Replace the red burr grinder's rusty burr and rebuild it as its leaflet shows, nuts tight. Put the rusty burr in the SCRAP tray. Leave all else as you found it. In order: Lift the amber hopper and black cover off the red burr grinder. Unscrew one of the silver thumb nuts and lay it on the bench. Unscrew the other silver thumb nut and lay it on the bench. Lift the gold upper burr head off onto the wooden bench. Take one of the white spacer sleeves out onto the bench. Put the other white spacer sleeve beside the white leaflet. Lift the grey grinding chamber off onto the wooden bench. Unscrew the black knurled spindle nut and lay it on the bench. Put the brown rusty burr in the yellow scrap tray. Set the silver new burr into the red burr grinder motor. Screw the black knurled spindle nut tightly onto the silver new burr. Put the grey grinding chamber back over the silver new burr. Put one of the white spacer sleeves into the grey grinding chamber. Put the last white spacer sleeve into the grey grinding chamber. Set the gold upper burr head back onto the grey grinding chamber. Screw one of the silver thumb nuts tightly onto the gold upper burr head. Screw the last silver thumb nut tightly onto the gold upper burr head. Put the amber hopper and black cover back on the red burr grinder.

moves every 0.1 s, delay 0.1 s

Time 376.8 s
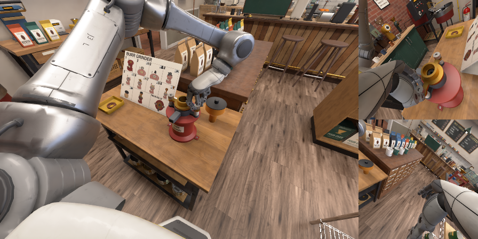C545 R625525268500600500542500591104t509490633i525612635m507613635r489613631e640519176 L519582353501600499599499517016t516465634i526433635m506433635r489453560e467502347 E525545

L498499499501558501500t503467485m499517492
L498499499501557500500t503467485e491482492
L498499499501557500500t503467485
L498499499501558500500t503467485
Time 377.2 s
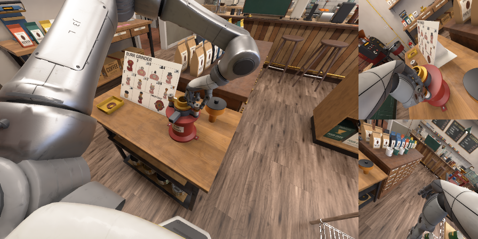C545 R625525268500600500542500591104t509490633i525612635m507613635r489613631e640519176 L519583353500600499583499444016t516465634i526433635m505433635r489453560e464497344 E525545

L498499499501557499500t502467485
L498500500500557499500t502467486i497519493
L498500500499558499500t502468486
L498499500500558499500t502467486
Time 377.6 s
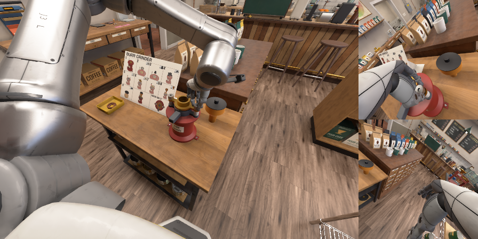C545 R625525268500600500542500591104t509490633i525612635m507613635r489613631e640519176 L519583353499600499511499401015t516465634i526433635m505434635r489453560e449494344 E525545

L498499500500557499500t502467486
L498499500500554499500t502467486m501515493e442519494
L497499500499550498500t502467486
L498499499499542498500t502467486
